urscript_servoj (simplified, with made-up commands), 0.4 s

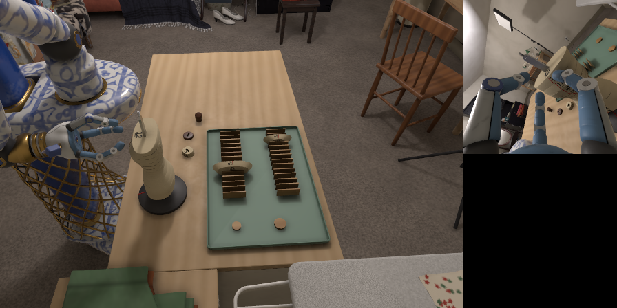R joints 90 43 -12 128 71 101 5, 237 -294 280, 98 18 -1, 0 -3 -100, 42, tips 0 -27 147, 28 17 148, -24 14 147. Torso joints 590. Base. Camera 475 -846 803, 5 66 -75, 100 -8 0
servoj([1.5780, 0.7496, -0.2152, 2.2307, 1.2474, 1.7550, 0.0886])
rq_move(180)
set_thumb([0.000, -0.027, 0.147])
set_index([0.028, 0.017, 0.148])
set_middle([-0.024, 0.014, 0.147])
set_torso([0.590])
set_base([0.000, 0.000, 0.0000])

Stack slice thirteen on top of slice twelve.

servoj([1.5210, 0.5322, -0.2230, 2.1862, 0.9754, 1.7548, -0.0520])
rq_move(187)
set_index([0.023, 0.014, 0.147])
set_middle([-0.023, 0.013, 0.147])
set_base([0.000, 0.000, -0.0001])
